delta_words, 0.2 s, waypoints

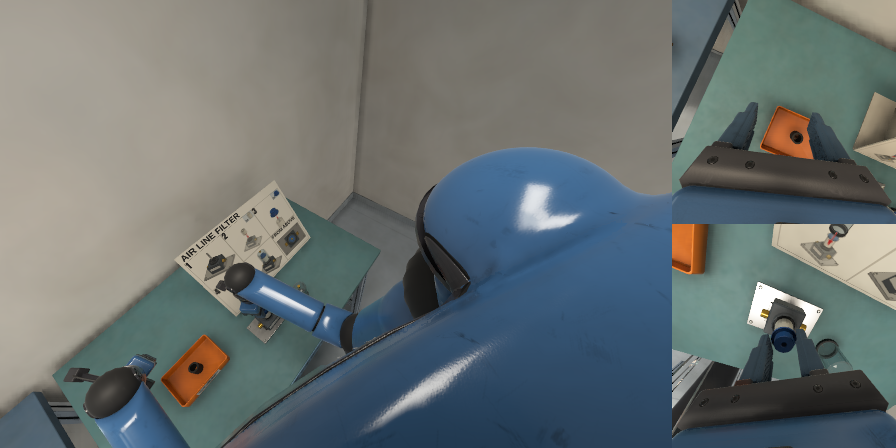R -236 791 259, 0 100 0, 4 0 100, 34. L -498 723 66, -47 86 18, 36 0 93, 69. Base. Camera 1763, 0 80 60, 100 0 0

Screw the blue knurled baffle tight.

R right 0 ccw 27 L right 0 B500500500
